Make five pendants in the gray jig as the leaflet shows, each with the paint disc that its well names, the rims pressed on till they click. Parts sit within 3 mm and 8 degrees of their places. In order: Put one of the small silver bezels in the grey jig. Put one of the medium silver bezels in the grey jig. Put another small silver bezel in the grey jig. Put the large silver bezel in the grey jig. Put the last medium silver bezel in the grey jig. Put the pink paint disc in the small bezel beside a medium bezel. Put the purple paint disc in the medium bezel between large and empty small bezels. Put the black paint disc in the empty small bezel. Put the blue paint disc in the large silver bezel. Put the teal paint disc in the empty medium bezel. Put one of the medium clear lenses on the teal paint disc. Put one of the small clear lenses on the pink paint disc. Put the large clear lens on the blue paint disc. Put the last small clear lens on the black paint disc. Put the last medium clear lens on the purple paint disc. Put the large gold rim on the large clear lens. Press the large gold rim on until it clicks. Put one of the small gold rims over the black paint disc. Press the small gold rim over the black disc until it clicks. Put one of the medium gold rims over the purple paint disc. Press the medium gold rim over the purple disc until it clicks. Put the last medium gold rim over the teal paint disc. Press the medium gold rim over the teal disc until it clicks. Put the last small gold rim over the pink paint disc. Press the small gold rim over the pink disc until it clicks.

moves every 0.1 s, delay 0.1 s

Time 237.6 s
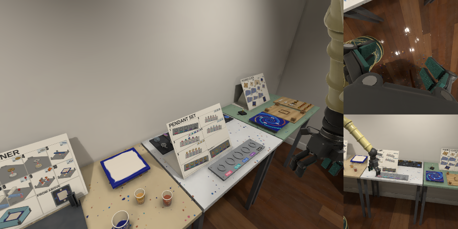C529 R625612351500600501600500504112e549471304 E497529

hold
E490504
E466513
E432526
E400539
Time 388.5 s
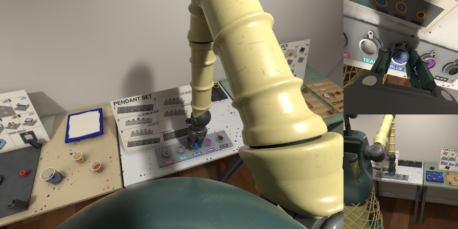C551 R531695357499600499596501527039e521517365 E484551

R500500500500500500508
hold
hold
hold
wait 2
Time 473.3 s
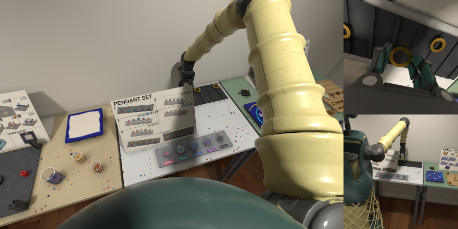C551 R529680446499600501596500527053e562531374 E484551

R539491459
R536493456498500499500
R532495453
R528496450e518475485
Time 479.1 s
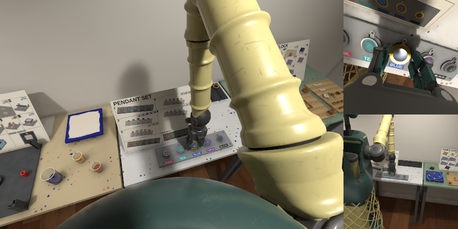C551 R531693357500600500596500527044e518515363 E484551

R500502500
R500505500
R500507500
R500508500
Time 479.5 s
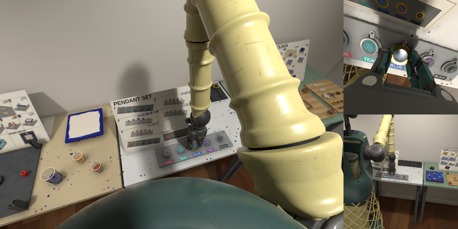C551 R531694357500600500596500527041e517516364 E484551

R500510500
R500511500
R500511500500500500497
R500511500500500500508
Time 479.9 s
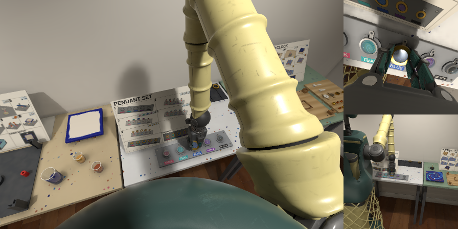C551 R531695358500600501596500527042e517517364 E484551

hold
R500511500499500500490
R500511500499500500497
hold
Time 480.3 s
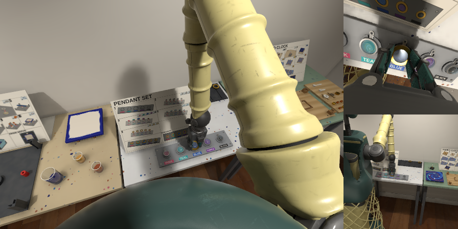C551 R531694358500600501596500527038e517517364 E484551

hold
hold
R500506500499500500505
R500499501
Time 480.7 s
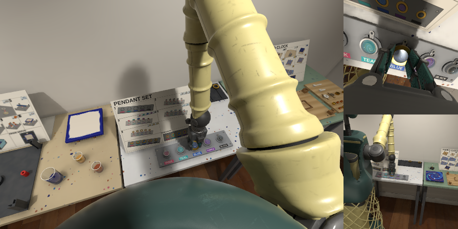C551 R531694357500600501596500527039e517517364 E484551

R503485503
R508472506500500500518
R518466515
R528470526
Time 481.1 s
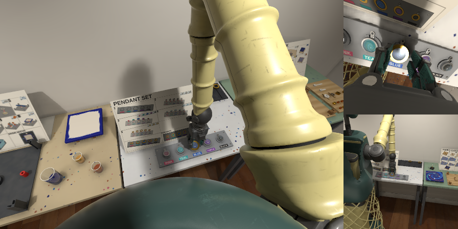C551 R533687359500600500596500527064e528506361 E484551

R534477535
R535483538
R533487541
R528491543e557501498
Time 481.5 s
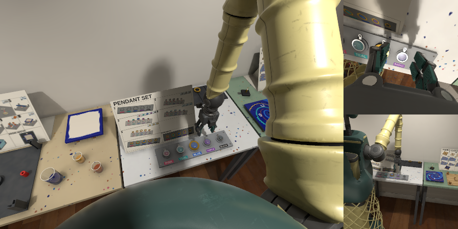C551 R545678371499600500596501527063e549500358 E484551

R521496548501500499500e548509501
R514501552e538515504
R503506553
R494509552
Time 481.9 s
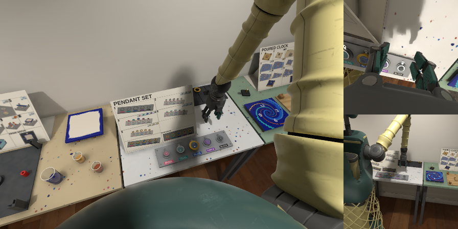C551 R556676394500600500596500527063e574505359 E484551

R486511551
R481511550
R477511548
R472510546
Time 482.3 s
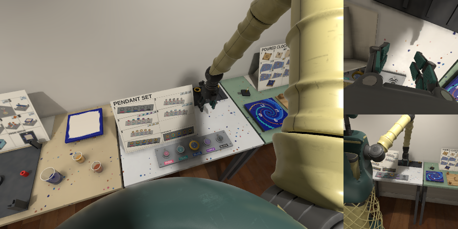C551 R552680414500600499596500527063e575515365 E484551

R466508542e484526515
R460505537
R455502529
R450500522
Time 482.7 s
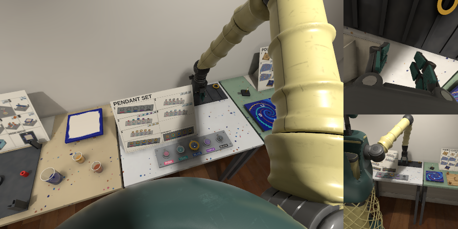C551 R536684434500600499596500527063e565528372 E484551

R447498515
R446498509
R445500505
R446502502e465509502
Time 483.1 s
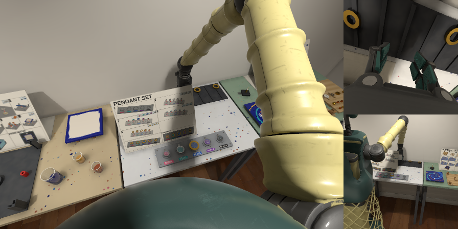C551 R514684440500600500596500527063e549532375 E484551

R446506499e466513502
R448510498
R454513497
R463513497
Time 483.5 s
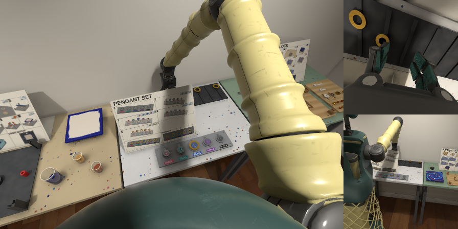C551 R494686441500600500596500527063e537536375 E484551

R475510498
R485507498
R493502500
hold
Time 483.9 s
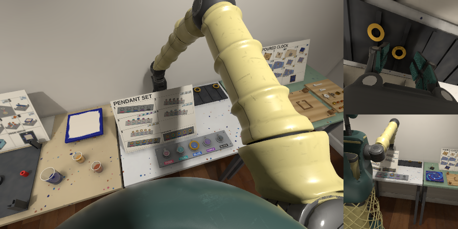C551 R482690440500600500596500527063e528541376 E484551

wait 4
R500500499
hold
hold
R500500500
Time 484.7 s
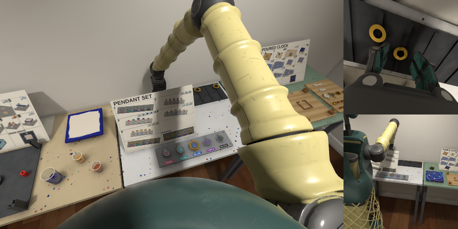C551 R482691440500600500596500527063e528541376 E484551

R500501500500500500486
R500504499
R500507499
R500511499
R500512500
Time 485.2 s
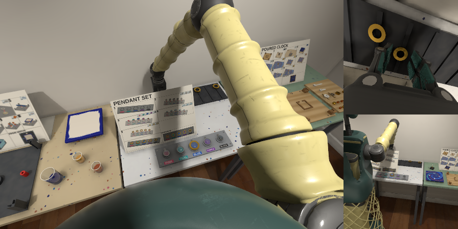C551 R482693440500600500596500527049e527544376 E484551

R500510500
R500505500
R500502499
hold
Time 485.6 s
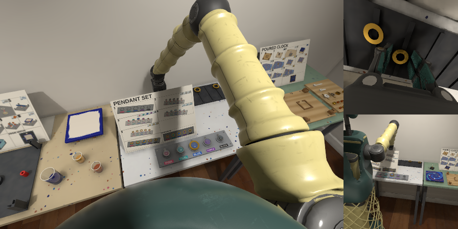C551 R482696440500600500596500527049e527546376 E484551

R500500500500500500480
hold
hold
hold
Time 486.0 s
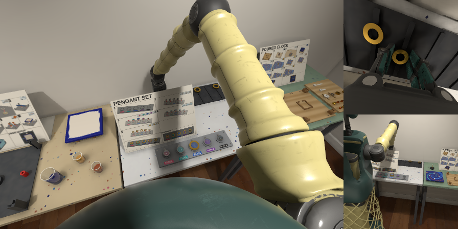C551 R482697440500600500596500527037e527546377 E484551

hold
hold
R499500500500500500490
hold
hold
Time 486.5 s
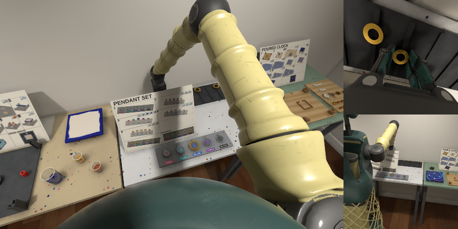C551 R482697440500600500596500527037e527546377 E484551

R500500499
hold
hold
R500500500
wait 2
R500495500
R501488500
R505477500
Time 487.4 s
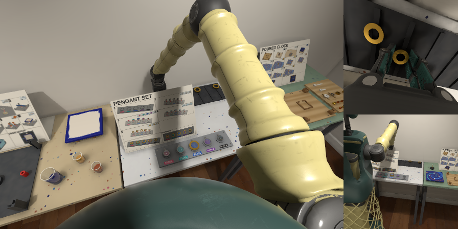C551 R482694440500600500596500527037e527544376 E484551

R513470501e516476497
R529473503e527477498
R544481504e536481499
R552490503
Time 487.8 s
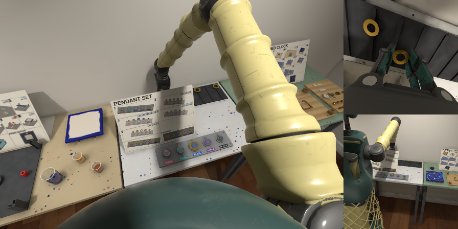C551 R494684441500600501596500527037e537535375 E484551

R554494502
R554497499
R553498496499500500500
R553501492
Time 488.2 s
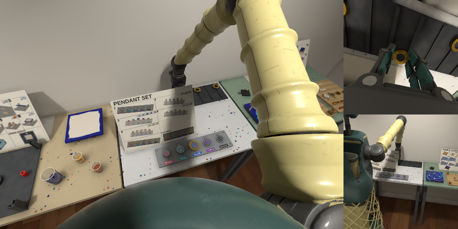C551 R517683440499600500596501527037e554530374 E484551

R552502488e538493495
R550503480500500500500
R545504472
R540503465
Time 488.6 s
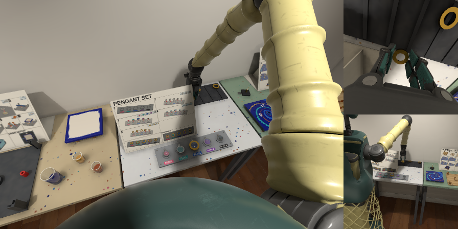C551 R536684433499600500596501527037e566528372 E484551

R535503460
R530501456499500500500
R527500453
R524499451e509481489
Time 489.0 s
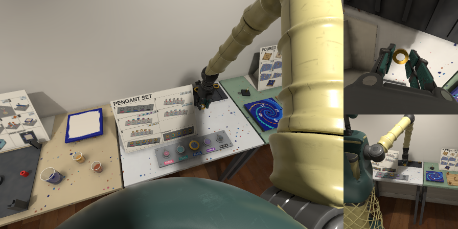C551 R550685416498600500596502527037e574520368 E484551

R521498449
R519497449
R519498449499500500500
R520501449
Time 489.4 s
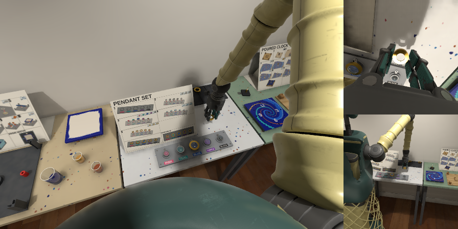C551 R559684394498600500596502527037e575512363 E484551

R520504451
R517506457
R513508464499500500500
R509507475
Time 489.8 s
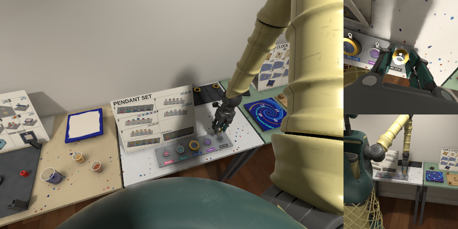C551 R568687373498600499596502527037e571508362 E484551

R506505485
R503503493
R500501498
hold
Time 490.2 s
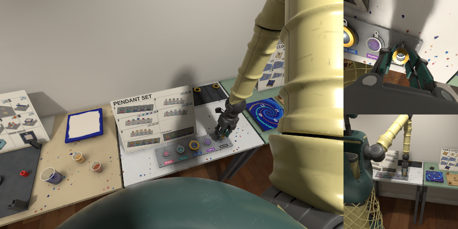C551 R569688369498600499596502527037e569510363 E484551

hold
hold
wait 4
R501504499499500503500
R503510499498500505500
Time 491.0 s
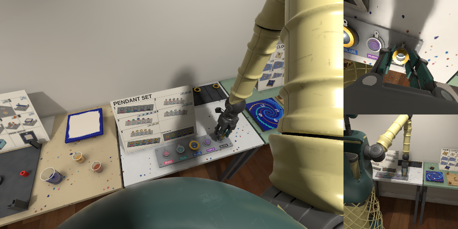C551 R569688369498600499596502527037e569510363 E484551

R504513500498500507500
R503512500498500507500
R500508500
R498505499
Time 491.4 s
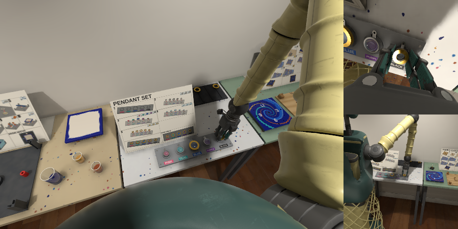C551 R570693368489599496596511527037e589516361 E484551

R497503499
R497501499501500498500
R498502499502500496500
R498503500502500493500
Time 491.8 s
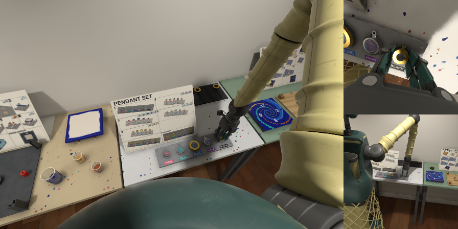C551 R570694368489599496596512527037e589517362 E484551

R498503500502500493500
R498502500501500495500
hold
hold
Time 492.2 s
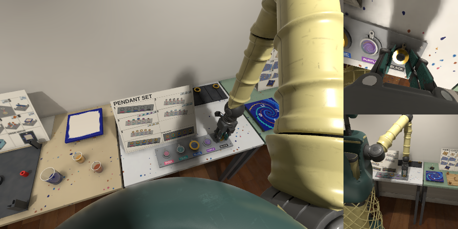C551 R570695368498600498596503527037e569517367 E484551

R500501500500500500510
R500501500500500500509
hold
hold
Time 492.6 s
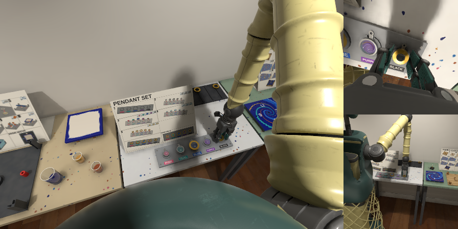C551 R569696368498600498596503528046e568517367 E484551

R500499500
R500495500
R499491500500500499500
R499492499501500498500
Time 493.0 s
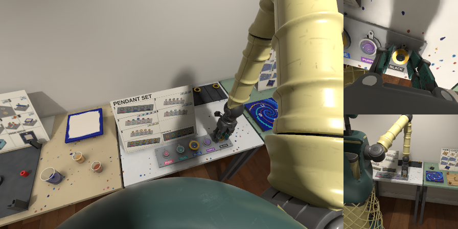C551 R570694368498600498596503527046e568515366 E484551

R499495499502500498500
hold
hold
hold
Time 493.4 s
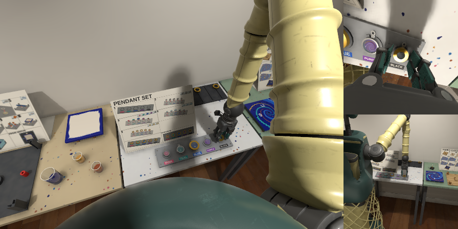C551 R570693368500600500596500527046e563514366 E484551

R500500500500500500479
hold
hold
hold
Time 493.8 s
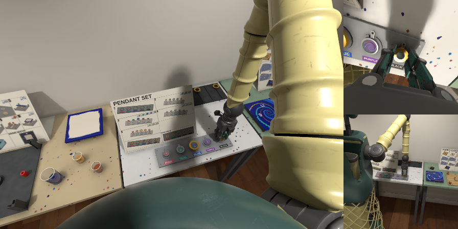C551 R569693368500600500596500527024e563514367 E484551

R500502499
R500505499
R500507500
R500508500
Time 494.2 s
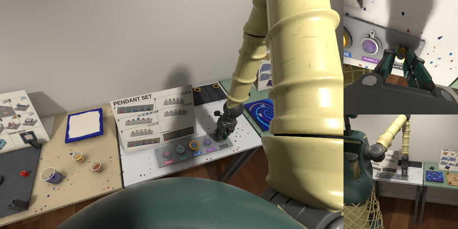C551 R569694368500600500596500527025e562515367 E484551

R500510500
R500511500
R500512500
hold
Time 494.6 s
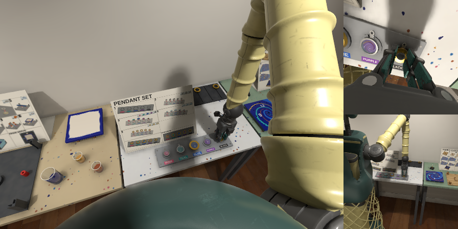C551 R569694369500600500596500528025e562516368 E484551

hold
R500506500499500500503
R500499502
R501487507
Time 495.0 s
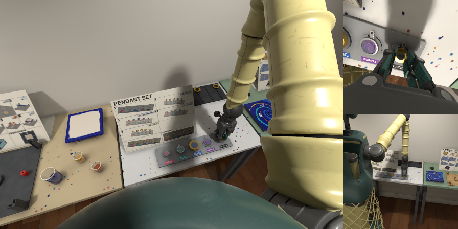C551 R569694369500600500596500528025e561516368 E484551

R502476515
R504477532
R506489547501500500540e545497491
R507498557500500500540e547508495
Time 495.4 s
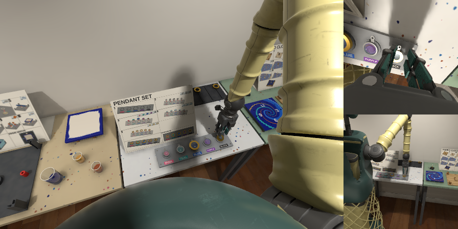C551 R570687376500600500596500527029e571509363 E484551

R507500559500500500532
R506499557
R505498555
R505499555
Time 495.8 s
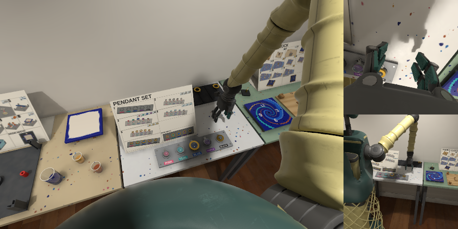C551 R574686403500600499596500528072e591517361 E484551

R506500557
R507501557e515528507
R506500557
R506499556
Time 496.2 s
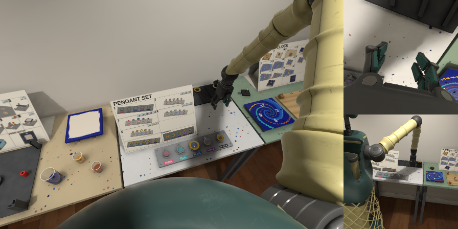C551 R577686424500600499596500527072e596526363 E484551

R505499556
R505500556
R506501556
R506501556e491540513
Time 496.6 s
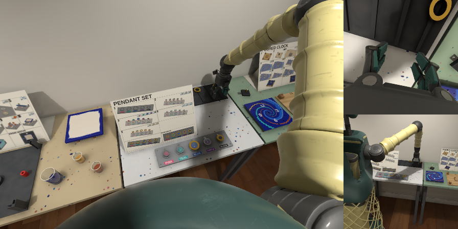C551 R580686448500600499596500527072e597540368 E484551

R505501555
R504505549
R502509541
R501511527
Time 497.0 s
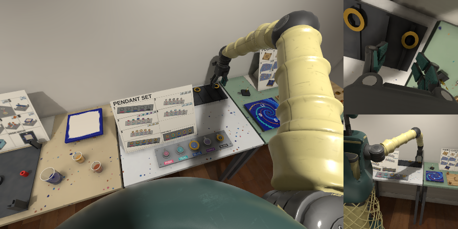C551 R584687471500600499596500527072e590558374 E484551

R500510514501500500500
R499506505
hold
R499499500
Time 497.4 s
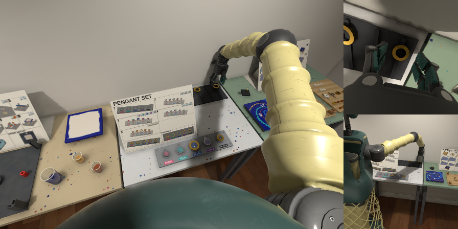C551 R585691479500600499596500527072e585570377 E484551

hold
hold
hold
hold
R500503500500500500486
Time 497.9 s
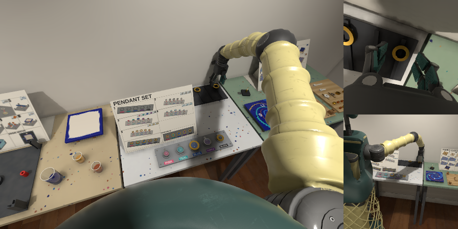C551 R585691479500600500596500527072e586569377 E484551

R500507500
R500511499
R499512499
R499510499
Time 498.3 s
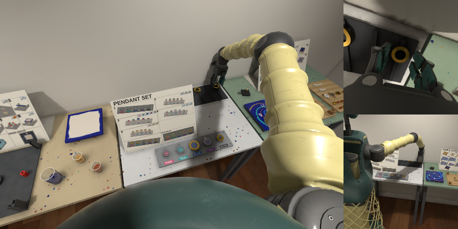C551 R585694479500600500596500527058e585573377 E484551

R499505500
hold
hold
R499500499500500500479
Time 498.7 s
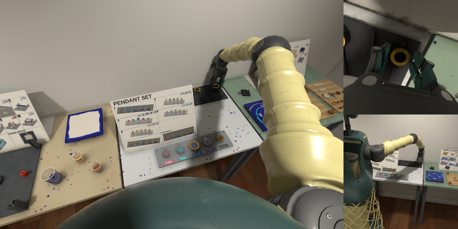C551 R585697479500600500596500527058e584575377 E484551

hold
hold
R500499500
hold
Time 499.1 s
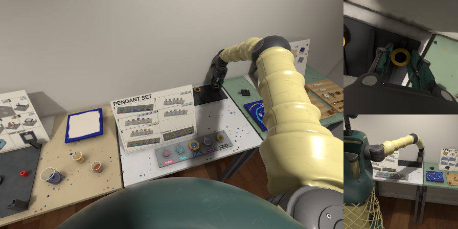C551 R585697479500600500596500527045e584575377 E484551

hold
R499499499501500500490
hold
hold
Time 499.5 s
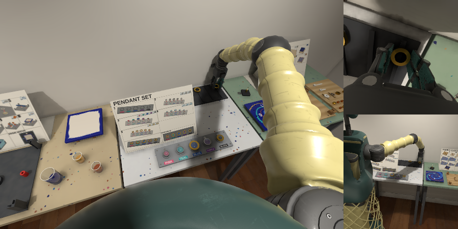C551 R585697479500600500596500527045e585574377 E484551

hold
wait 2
R500494500
R499487499
R498477494
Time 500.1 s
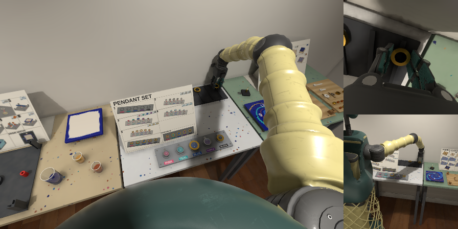C551 R585695479500600501596500527045e585572377 E484551

R496471485
R492477469e517453491
R487488454e518452488
R485496447499500500500e516456487
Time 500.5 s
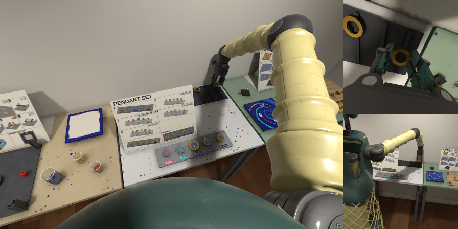C551 R581687467500600501596500527045e592553373 E484551

R485498446
R484499446
R484500445
R484499445
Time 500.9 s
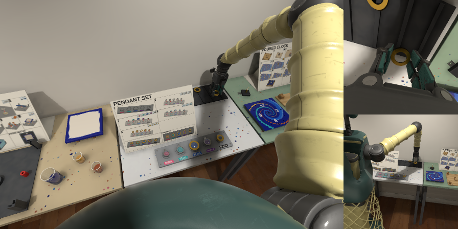C551 R575686447499600501596500527045e594540369 E484551

R484499446
R484500446e490473493
R485500447e486475494
R485500447e481476495
